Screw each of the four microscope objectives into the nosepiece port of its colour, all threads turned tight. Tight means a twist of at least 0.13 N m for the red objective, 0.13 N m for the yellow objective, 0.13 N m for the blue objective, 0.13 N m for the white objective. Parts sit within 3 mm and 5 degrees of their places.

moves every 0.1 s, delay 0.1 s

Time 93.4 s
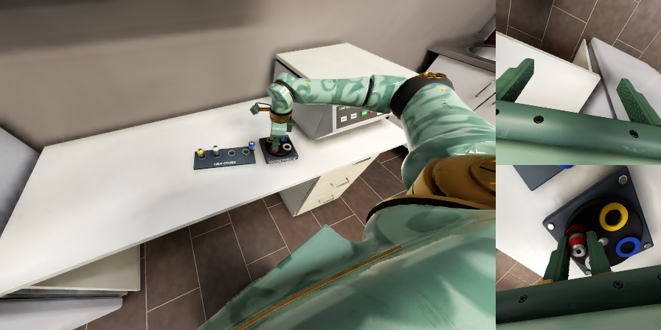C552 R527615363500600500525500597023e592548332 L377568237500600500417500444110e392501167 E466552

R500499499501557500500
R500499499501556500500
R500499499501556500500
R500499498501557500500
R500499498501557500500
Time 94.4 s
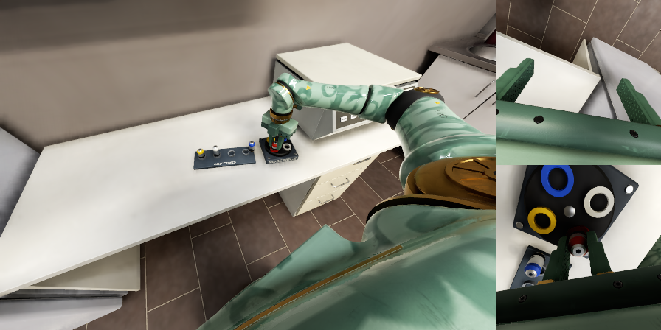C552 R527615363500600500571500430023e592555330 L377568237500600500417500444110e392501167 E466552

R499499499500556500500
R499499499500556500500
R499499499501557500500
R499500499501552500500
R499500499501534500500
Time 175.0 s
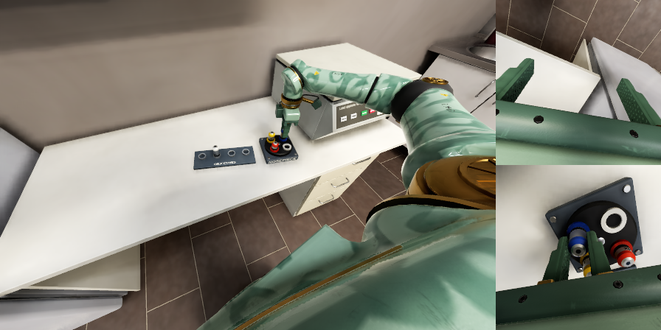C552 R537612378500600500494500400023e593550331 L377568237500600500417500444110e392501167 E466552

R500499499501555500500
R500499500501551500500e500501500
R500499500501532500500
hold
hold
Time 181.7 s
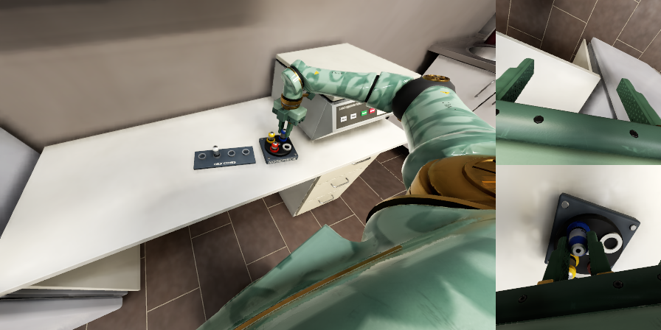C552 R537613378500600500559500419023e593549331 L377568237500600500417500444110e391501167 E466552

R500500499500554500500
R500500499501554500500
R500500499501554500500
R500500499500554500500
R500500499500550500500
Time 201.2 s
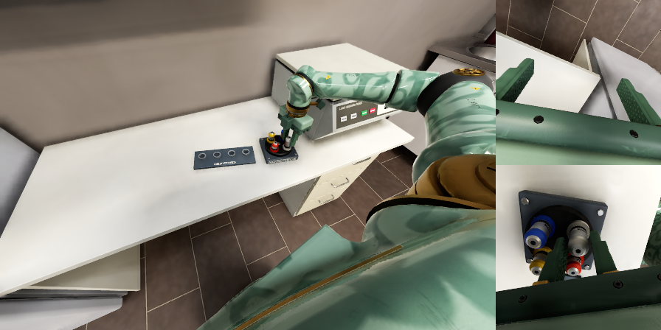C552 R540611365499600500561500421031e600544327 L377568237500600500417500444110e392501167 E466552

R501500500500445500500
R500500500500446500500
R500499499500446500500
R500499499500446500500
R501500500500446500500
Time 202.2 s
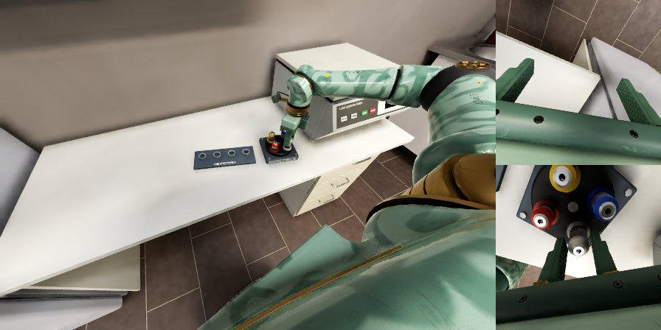C552 R540611365500600500546500589031e600541327 L377568237500600500417500444110e392501167 E466552

R500500500500445500500
R500500500499446500500
R500499499499445500500
R500499500500445500500e500496500
R501500500500446500500
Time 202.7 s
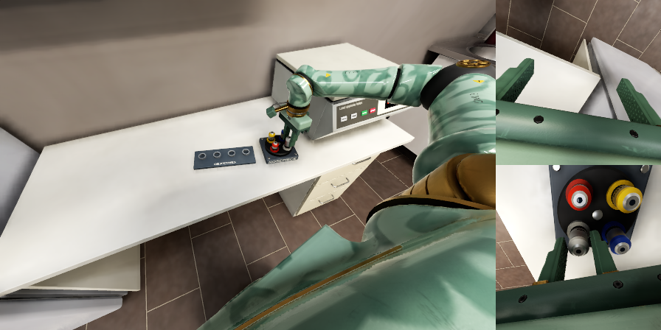C552 R540611365500600500449500586031e600541327 L377568237500600500417500444110e392501167 E466552

R500499500499446500500
R500500499499447500500
R500500500500446500500
R501499500500446500500
R501499500499450500500e499495501
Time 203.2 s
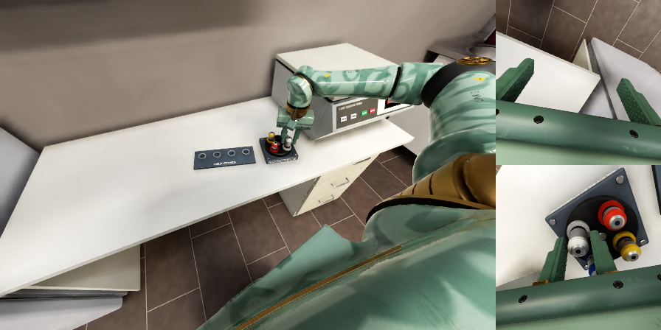C552 R540611365500600500400500504031e600540328 L377568237500600500417500444110e392501167 E466552

R500499499499468500500
R500499500500488500500
R500500499500498500500
hold
hold
hold
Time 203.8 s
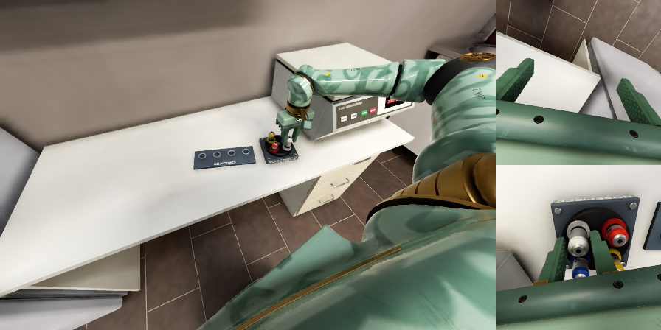C552 R540611365500600500406500466031e599538328 L377568237500600500417500444110e392501167 E466552

R500500500500508500490
R500500500500518500500
R501499500501533500500
R500499500501546500500
R500499500500553500500
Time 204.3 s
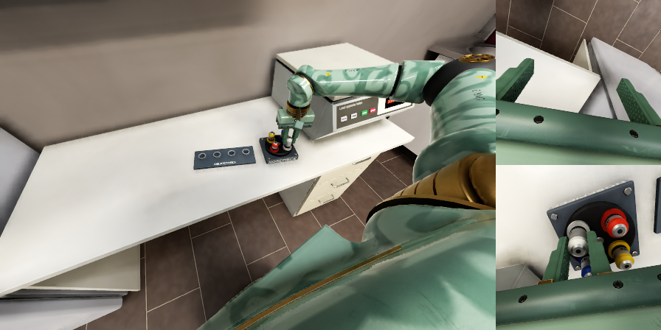C552 R540611365500600500400500501023e600539328 L377568237500600500417500444110e392501167 E466552

R500499500500554500497
R500499500501555500497
R501499500501554500497
R501499500500554500500e500499500
R501499500500554500500
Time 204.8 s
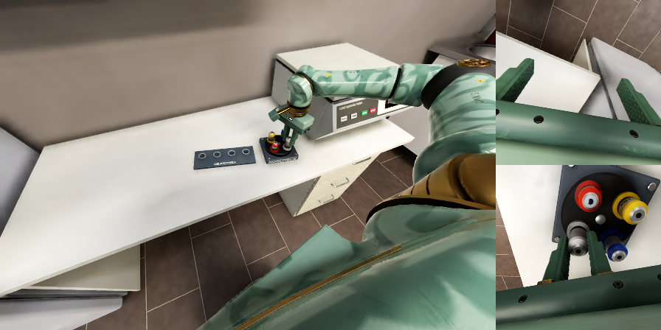C552 R540611365499600500447500585023e600541327 L377568237500600500417500444110e392501167 E466552

R500499500501554500500
R500499500501554499500
R501499499500554499500
R501499499500555500500
R501499499501554500500
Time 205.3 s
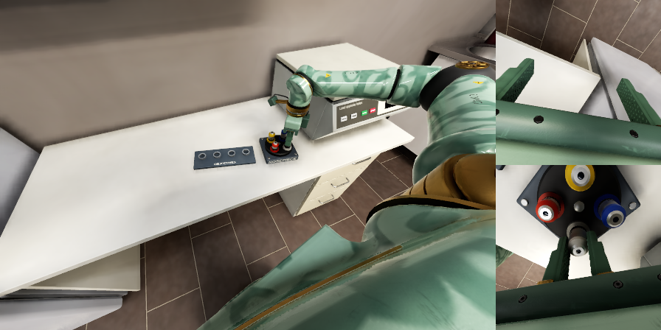C552 R540611365500600500543501590023e600541327 L377568237500600500417500444110e392501167 E466552

R500499499501554500500
R500499499500554500500
R500499499500555500500e500499500
R500499499500555499500
R501499499500555499500
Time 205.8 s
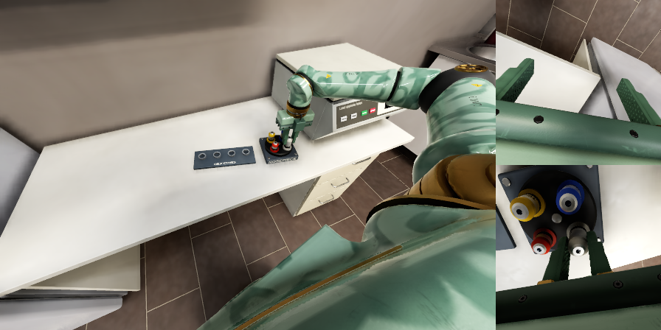C552 R540611365499600500599501512023e600543327 L377568237500600500417500444110e392501167 E466552

R501499499501554500500
R500499499501555500500
R500499499500554500500
R500499499500553500500
R500499499500554500500
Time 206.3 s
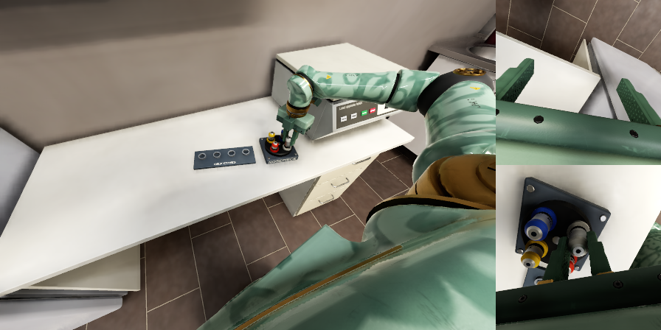C552 R540611365499600500564500423023e600544327 L377568237500600500417500444110e392501167 E466552

R500499499500554500500
R500499499500555500500e499499501
R500499499500554500500
R500499499500554500500
R500499500500551500500
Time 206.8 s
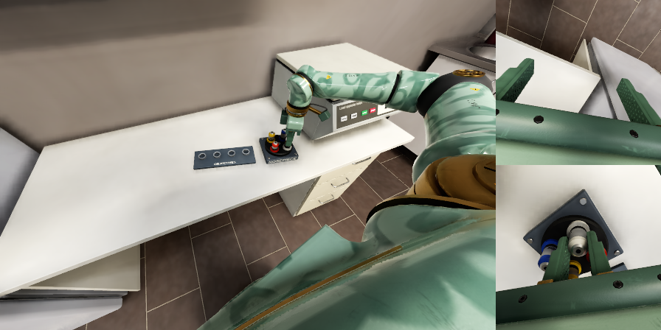C552 R540611365499600500469500405023e601544327 L377568237500600500417500444110e392501167 E466552

R500499500500532500500
hold
R500499500500502500500
hold
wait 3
R500499500500492500508
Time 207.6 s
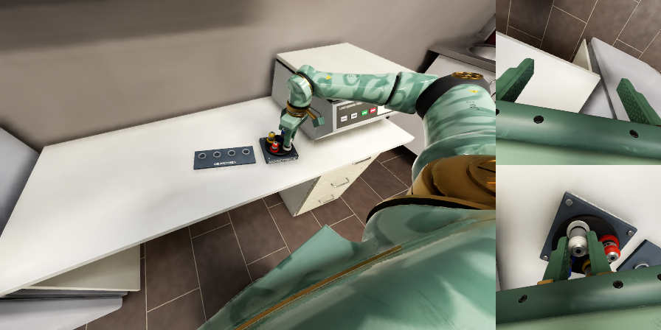C552 R540611365499600500436499424023e601545327 L377568237500600500417500444110e392501167 E466552

R500499500500482500500
R500499500500467500500
R501500499500453500500
R501500499500447500500
R500500499500446500500
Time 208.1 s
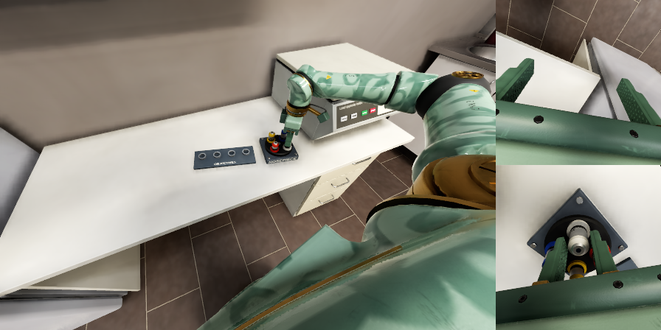C552 R540611365499600500477500403031e601545327 L377568237500600500417500444110e392501167 E466552

R500499500500446500500e499495501
R500499500500445500500
R500499500500447500500
R500500499500446500500
R500500499500445500500
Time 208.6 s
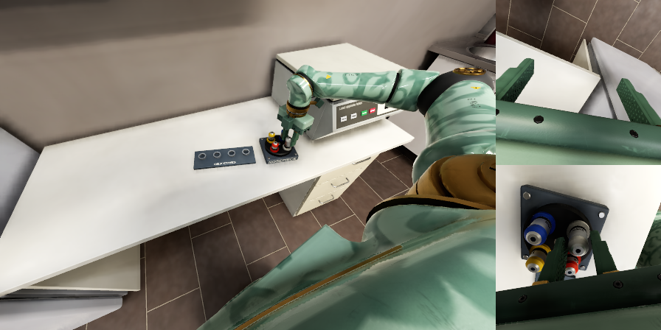C552 R540611365499600500569500427031e600544327 L377568237500600500417500444110e392501167 E466552

R501500500500446500500
R501499500500446500500
R500499500500445500500
R500500499500446500500e499495501
R500500499499445500500
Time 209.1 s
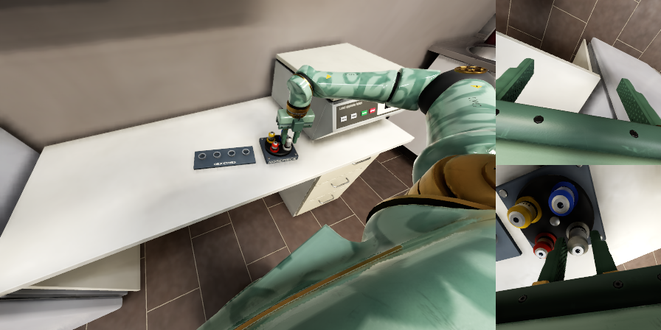C552 R540611365500600500598500519031e600543327 L377568237500600500417500444110e392501167 E466552

R500499500499446500500
R500499500500445500500
R500499500500445500500
R501499500500446500500
R501500500500446500500
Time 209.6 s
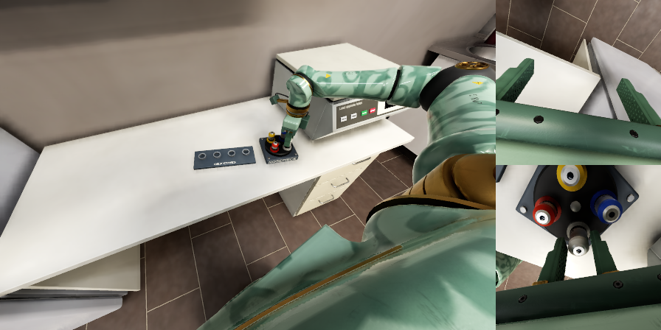C552 R540611365500600500536500593031e600541327 L377568237500600500417500444110e392501167 E466552

R500500499499447500500
R500500499499446500500
R500499500500445500500e499495501
R501499500500446500500
R500499500500446500500
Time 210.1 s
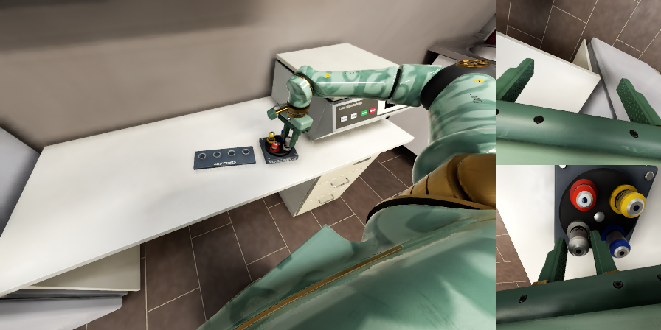C552 R540611365500600500441500581031e600540327 L377568237500600500417500444110e392501167 E466552

R500500499499446500500
R500500499499446500500
R500500500500446500500
R500499500500450500500
R501499500500468500500
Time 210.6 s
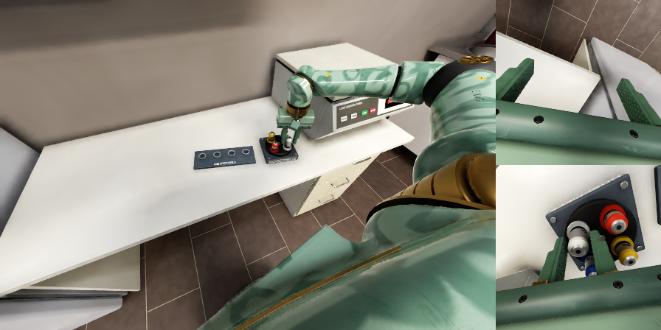C552 R540611365500600500400500493031e600539328 L377568237500600500417500444110e392501167 E466552

hold
hold
hold
R500500500500508500489
R500500499500518500500
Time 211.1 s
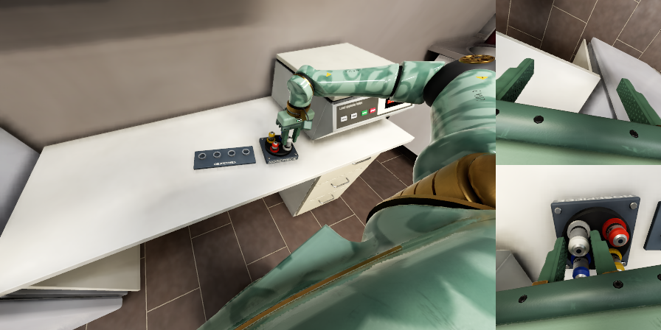C552 R540611365500600500406500466031e600539327 L377568237500600500417500444110e392501167 E466552

R500499499500533500500e500498500
R500499500500546500500
R500499500500552500500
R500499500500555500500
R500499500501555500500
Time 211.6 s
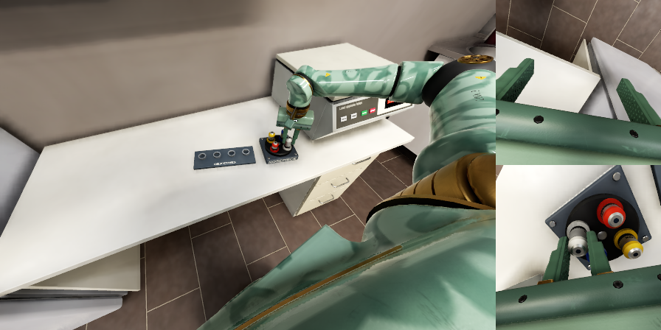C552 R540611365500600500405500530023e600539328 L377568237500600500417500444110e392501167 E466552

R500499500501554500500
R501499500500554500500
R500499499500554500500
R500499499501555500500e500499500
R500499499500555500500
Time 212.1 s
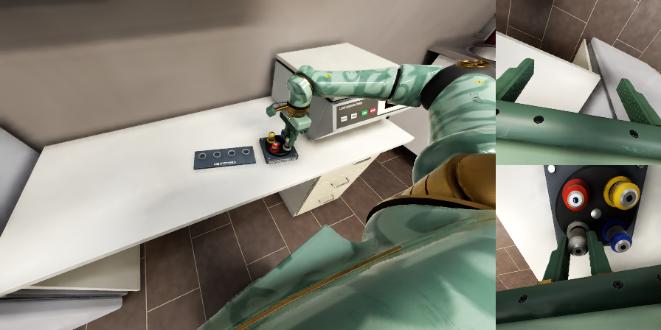C552 R540611365500600500474500597023e600541327 L377568237500600500417500444110e392501167 E466552

R500499499500554500500
R500499499501554500500
R501499499501555500500
R500499499500555500500
R500499499500555500500
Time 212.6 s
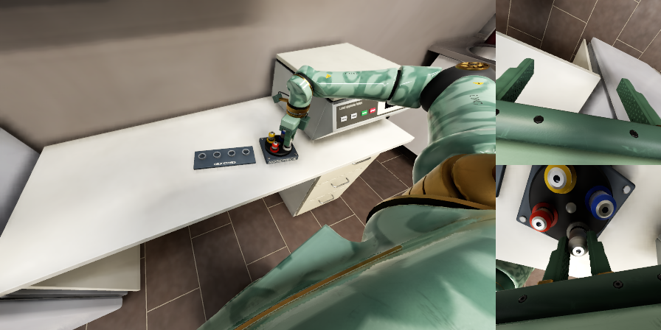C552 R540611365499600500567500574023e600542327 L377568237500600500417500444110e392501167 E466552

R500499499500554500500
R500499499500553500500
R500499499500554500500e500500500
R500499499500555500500
R500499499500554499500
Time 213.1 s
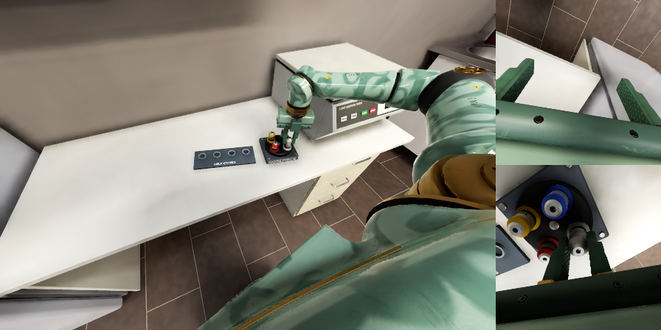C552 R540612365499600500598501482023e600543327 L377568237500600500417500444110e392501167 E466552

R500499499500554499500
R500499499501554500500
R500499499501554500500
R500499499500554500500
R500499499500554500500e499499501
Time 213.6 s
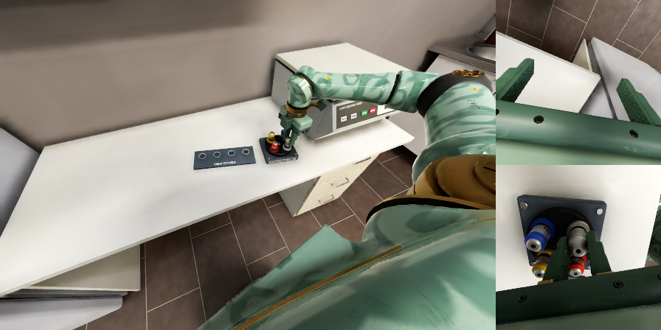C552 R540612365500600500538500408023e600545327 L377568237500600500417500444110e392501167 E466552

R500499499500554500500
R500499499500555500500
R500499499500550500500
R500499499500532500500
hold
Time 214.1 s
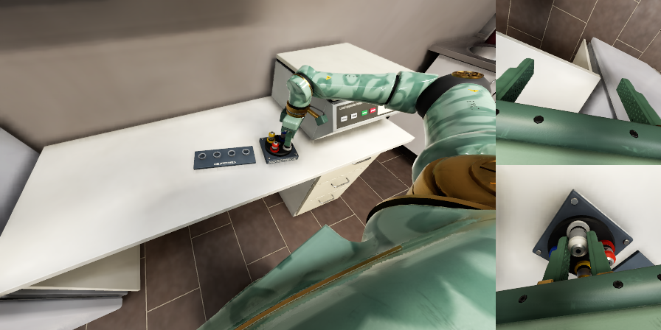C552 R540611365500600500444500417023e601545326 L377568237500600500417500444110e392501166 E466552

hold
hold
R500499500500492500508
R500499500500482500500
R500499500500467500500
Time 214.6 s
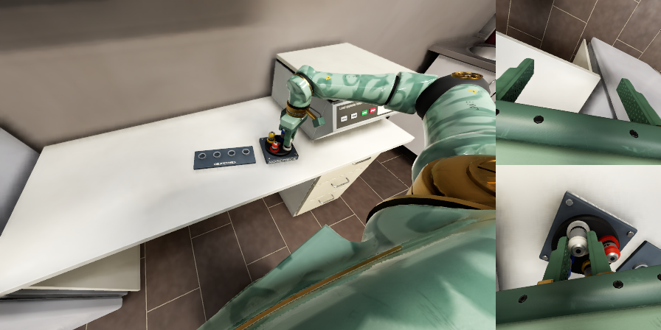C552 R540611365500600500439500421026e600545327 L377568237500600500417500444110e392501167 E466552

R501500499500453500500
R501500499500447500500
R500499500500445500500
R500499500500445500500
R500500500500445500500e499495501
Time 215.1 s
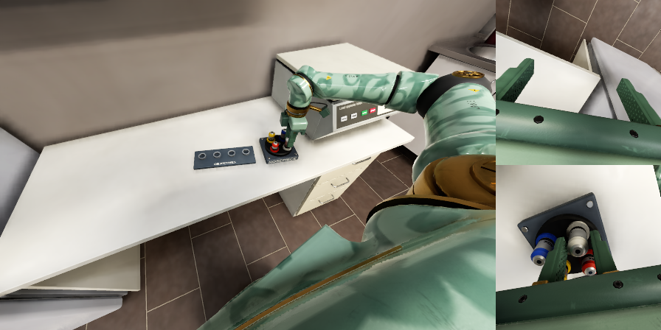C552 R540611365500600500515500401031e600545327 L377568237500600500417500444110e392501167 E466552

R500500499500446500500
R500499500500446500500
R501500500499445500500
R500499500499445500500
R500499499500447500500
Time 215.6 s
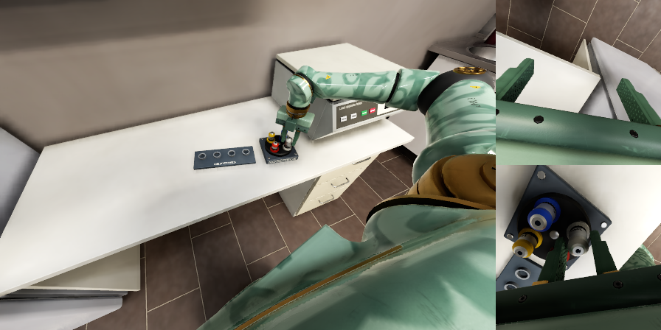C552 R540612365500600500592500461031e600543327 L377568237500600500417500444110e392501167 E466552

R500499499500446500500
R501500500500446500500
R500500500500446500500e499495501
R500500500500446500500
R500499500500445500500
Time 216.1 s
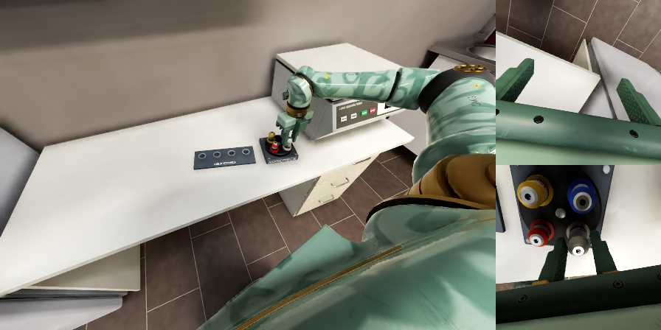C552 R540612365500600500583500555031e600542327 L377568237500600500417500444110e392501167 E466552

R501499499499445500500
R501499500499446500500
R500500500499447500500
R500500499500446500500
R500499499500445500500
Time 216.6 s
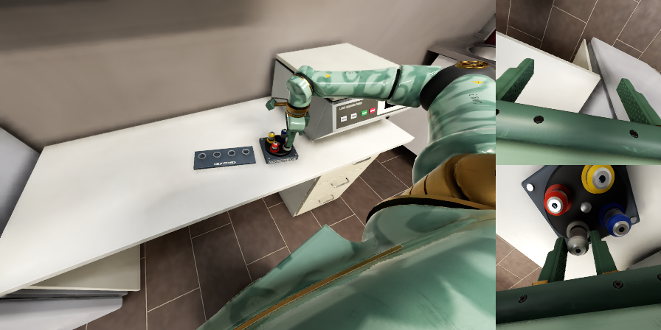C552 R540612365500600500498500600031e600541328 L377568237500600500417500444110e392501167 E466552

R501499500500445500500
R500500500499446500500e499495501
R500500500499446500500
R500499500500447500500
R501499499500447500500
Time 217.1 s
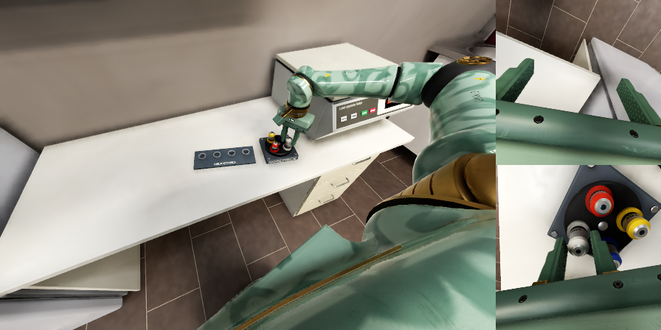C552 R540611365500600500414500551031e600540328 L377568237500600500417500444110e392501167 E466552

R501499500499445500500
R500500500499449500500
R499500500500468500500
R500499499500488500500
hold
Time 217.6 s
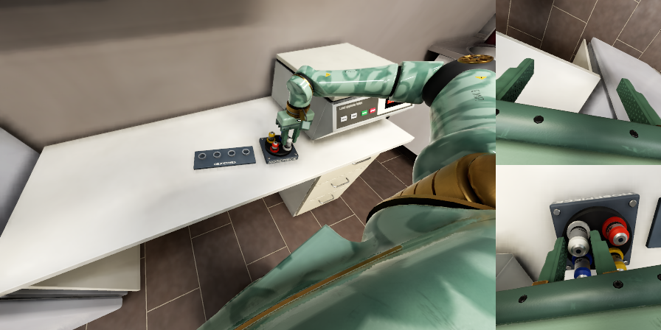C552 R540612365500600500405500468031e600539328 L377568237500600500417500444110e392501167 E466552

R501500500500500500500
R500500500
R500500500500501500489
R500499500500508500500
R500499500500517500500
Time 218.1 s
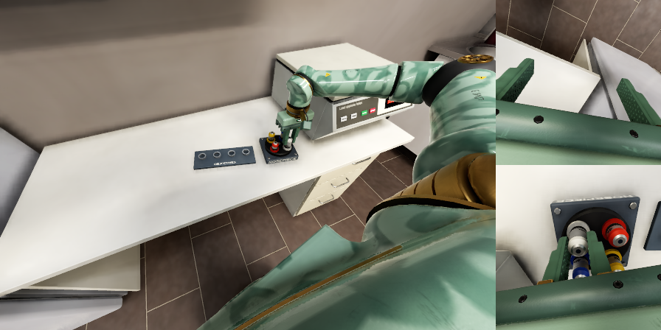C552 R540611365500600500405500467023e600539328 L377568237500600500417500444110e392501167 E466552

R500499500501533500500
R500499500501547500500e500499500
R500499500500552500500
R500499500500553500500
R500499500501554500500
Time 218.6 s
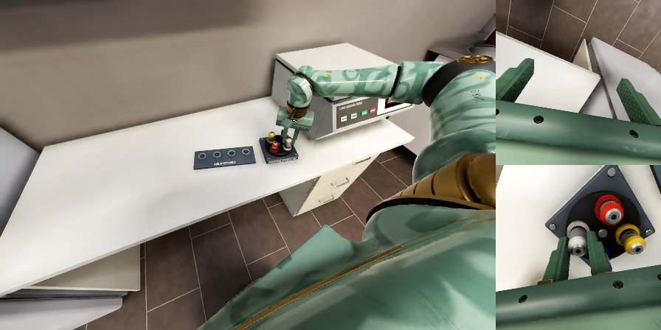C552 R540612365500600500408500539023e600539328 L377568237500600500417500444110e392501167 E466552

R501499500501555500500
R501499500500555500500
R500499500500554500500
R500499500501554500500
R500499499501555500500e500499500
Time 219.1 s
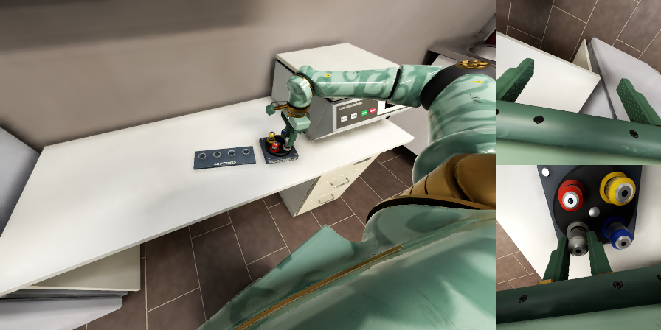C552 R540612365499600500484500599023e600541327 L377568237500600500417500444110e392501167 E466552

R501499499500554500500
R501499499500554499500
R501499499501555499500
R500499499501554500500
R500499499500554500500
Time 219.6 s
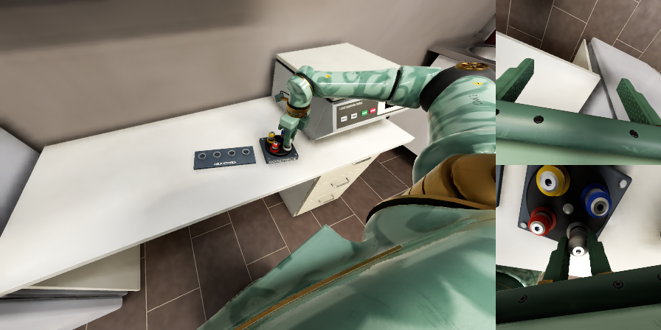C552 R540612365500600500575500566023e600542327 L377568237500600500417500444110e392501167 E466552

R500499499500554500500
R500499499500554500500
R500499499500554500500
R500499499500555500500e500499500
R500499499500554499500
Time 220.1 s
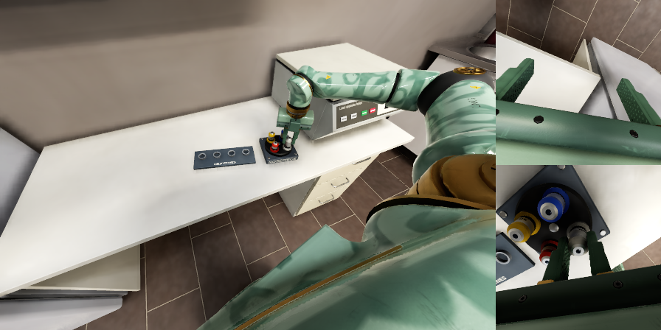C552 R540612365499600500596501473023e600544327 L377568237500600500417500444110e392501167 E466552

R500499499500554499500
R500499499501555500500
R500499499501554500500
R500499499500554500500
R500499499500554500500
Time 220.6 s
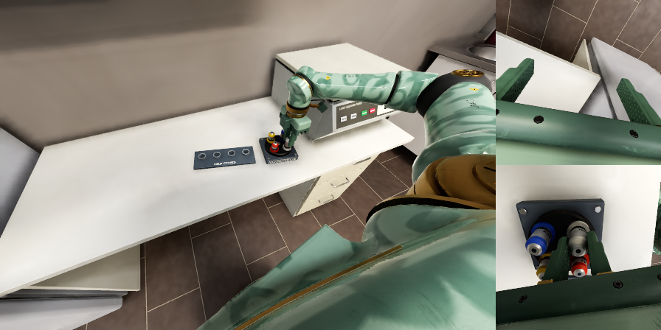C552 R540612365500600500528500404023e600545327 L377568237500600500417500444110e391501167 E466552

R500499499500554500500
R500499499500554500500
R500499500500551500500e499499501
R500499500500532500500
hold
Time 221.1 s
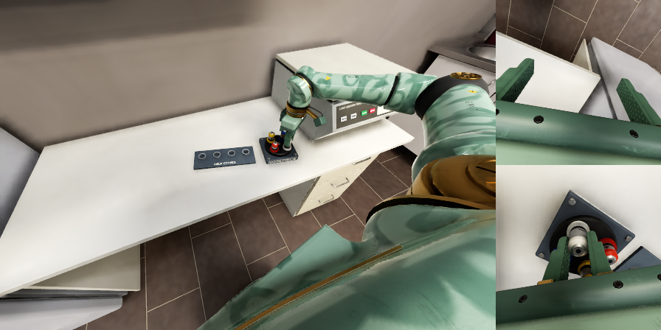C552 R540612365499600500439499421023e600546327 L377568237500600500417500444110e391501167 E466552

hold
hold
R500499500501492500510
R500499500500482500508
R500499500500467500500
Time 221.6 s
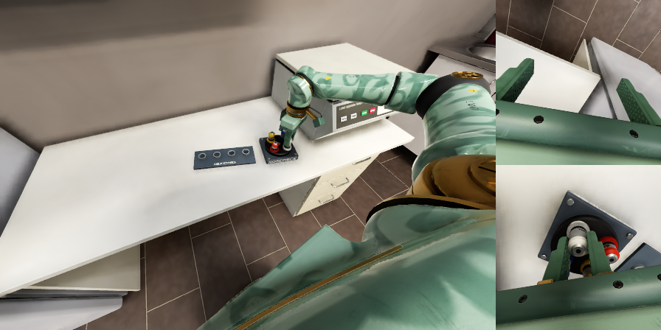C552 R540612365499600500442500418033e600545327 L377568237500600500417500444110e392501167 E466552

R500500499500454500500
R501500499500448500500
R501499500500447500500
R500499500500447500500
R500500499500446500500
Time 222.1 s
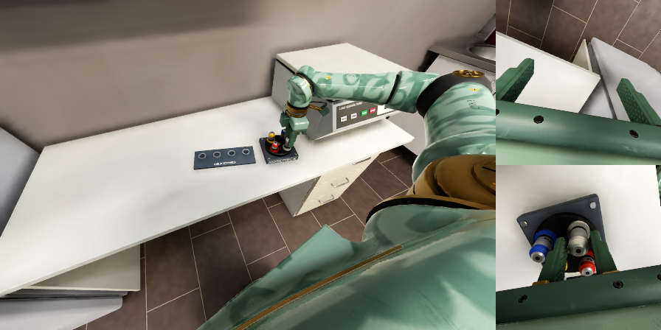C552 R540611365499600500525500403031e601545327 L377568237500600500417500444110e392501167 E466552

R500500499500446500500
R500499500500445500500e499495501
R500499500500446500500
R500499500500447500500
R501500499500446500500
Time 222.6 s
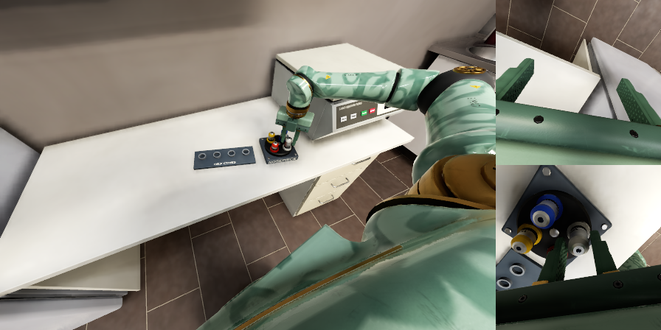C552 R540612365499600500595501469031e600543327 L377568237500600500417500444110e392501167 E466552

R500500500500446500500
R500500500500446500500
R500499500500446500500
R501499499500446500500
R501499500500446500500e499495501
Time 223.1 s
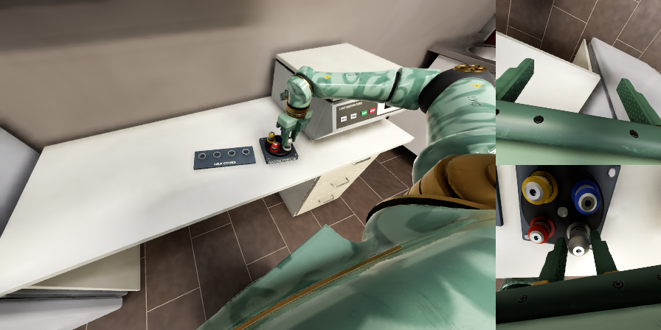C552 R540612365499600500577500563031e600543327 L377568237500600500417500444110e392501167 E466552

R500500500499447500500
R500500500499446500500
R500500499500446500500
R500499500500446500500
R500499500500446500500
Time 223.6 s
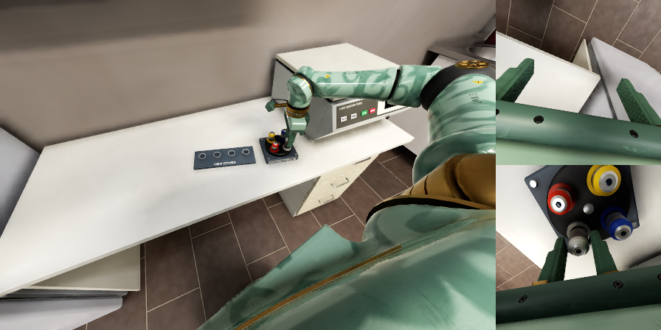C552 R540612365500600500489500599031e600541327 L377568237500600500417500444110e392501167 E466552

R500499500500447500500
R501500499500446500500
R501500499499446500500e499495501
R500499500499447500500
R500499500500447500500
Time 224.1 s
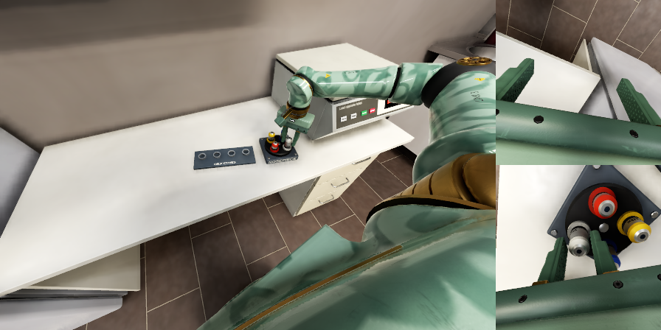C552 R540612365500600500411500545031e600540328 L377568237500600500417500444110e391501167 E466552

R500500500500445500500
R500499500500450500500
R500499500500468500500
R501500499500489500500
hold
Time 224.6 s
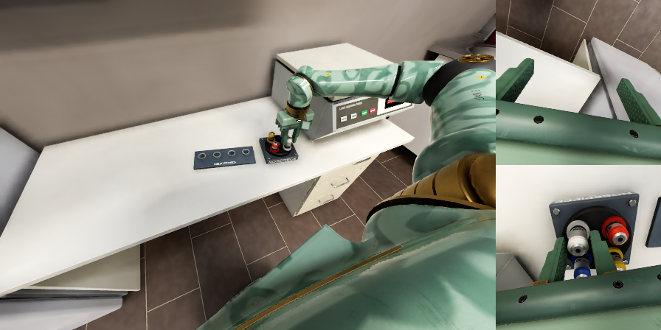C552 R540612365499600500405500469031e600539328 L377568237500600500417500444110e392501167 E466552

hold
R500499500500506500488
R500499500500514500500
R500500500500531500500
R500500500500547500500
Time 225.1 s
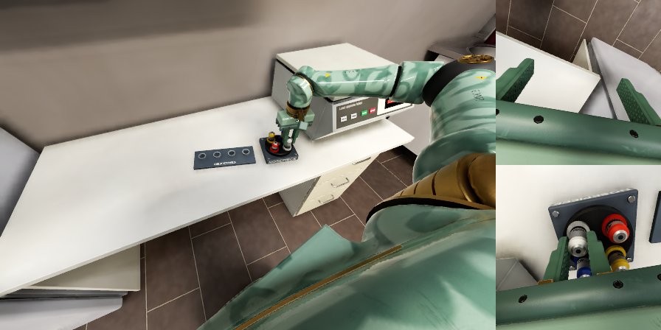C552 R540612365500600500401500483023e600539328 L377568237500600500417500444110e392501167 E466552

R500500500500555500496
R500500500500555500500e500499500
R500500500501556500500
R501500500501556500500
R501500500500556500500
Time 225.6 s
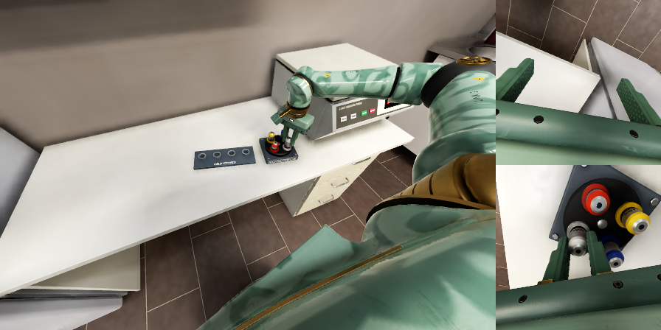C552 R540612365500600500433500574023e600540328 L377568237500600500417500444110e392501167 E466552

R501500500500556500500
R501500500501557500500
R501500500501556500500
R501500499500556500500
R501500499500556499500
